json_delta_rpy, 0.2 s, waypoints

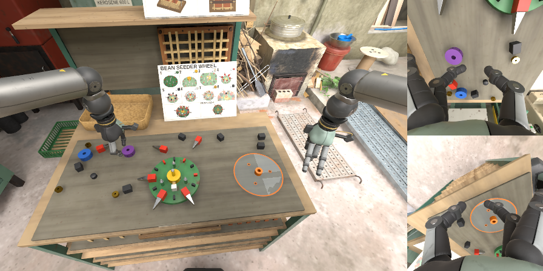R 569 -416 144, 0 0 -100, -96 29 0, 33, tips 0 -26 145, 23 102 129, 0 25 146, -23 101 131. L 590 335 140, 0 1 -100, -100 -2 0, 34, tips 0 27 145, 23 -102 129, 0 -25 146, -23 -102 129. Base. Head 0 48. Camera 135 -1 725, 67 0 -75, 0 -100 0

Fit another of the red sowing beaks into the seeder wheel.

{"right": {"position": {"x": 0.5, "y": 0.5, "z": -0.2}, "grip": 0.27, "thumb": {"thumb_x": 0.0, "thumb_y": -0.1, "thumb_z": -0.1}, "index": {"index_x": 0.0, "index_y": 0.0, "index_z": 0.1}, "middle": {"middle_x": 0.0, "middle_y": -0.1, "middle_z": -0.1}, "ring": {"ring_x": 0.0, "ring_y": 3.3, "ring_z": -3.2}}, "left": {"position": {"x": 0.3, "y": 0.4, "z": -0.6}, "thumb": {"thumb_x": 0.0, "thumb_y": 0.1, "thumb_z": -0.1}, "index": {"index_x": 0.0, "index_y": 0.3, "index_z": 0.4}, "middle": {"middle_x": 0.0, "middle_y": -0.1, "middle_z": -0.1}, "ring": {"ring_x": 0.0, "ring_y": -0.3, "ring_z": -0.4}}, "base": {"forward": 1.5, "left": 10.9, "turn_left": -6.2}}
